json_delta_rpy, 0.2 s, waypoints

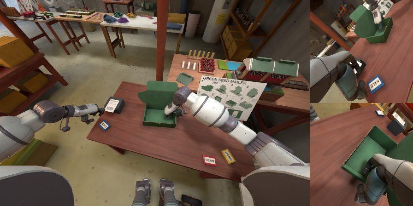R 515 -156 24, 2 -44 -90, 7 90 -44, 21, tips 25 29 133, 25 86 135, 9 55 91. L 446 388 130, 7 8 -99, -74 67 0, 16, tips 24 -33 133, 26 -84 135, 8 -54 92. Base. Head 0 54. Camera 122 0 744, 59 0 -81, 0 -100 0

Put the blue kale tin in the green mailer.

{"right": {"position": {"x": -0.6, "y": 0.0, "z": 0.9}, "grip": 0.18, "thumb": {"thumb_x": 0.0, "thumb_y": -0.1, "thumb_z": -0.1}, "index": {"index_x": 0.3, "index_y": 0.3, "index_z": 0.0}, "middle": {"middle_x": 0.0, "middle_y": 0.1, "middle_z": 0.7}}, "left": {"position": {"x": -0.1, "y": 0.0, "z": -0.2}, "index": {"index_x": -0.1, "index_y": -0.3, "index_z": 0.4}, "middle": {"middle_x": 0.0, "middle_y": -0.4, "middle_z": -0.4}}, "base": {"forward": 0.0, "left": 0.1, "turn_left": 0.0}}
